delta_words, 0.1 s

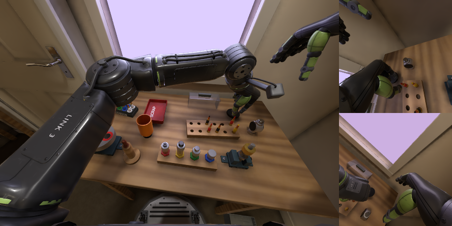R 357 148 337, 0 100 0, 0 0 100, 96, tips 15 -12 123, 21 106 124, 4 106 125, -13 107 122, -28 104 102. L 264 308 306, 0 100 -1, -92 -1 -39, 9, tips 15 -30 125, 15 -64 125, 7 -44 74, -10 -41 66, -22 -39 59. Camera 412, 0 72 70, 100 0 0

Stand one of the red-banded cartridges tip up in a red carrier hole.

R right 0 tipaway 0 L right 1 down 5 away 1 tipaway 0 close 1t500500500i500499500m500500499r500500500l500500500
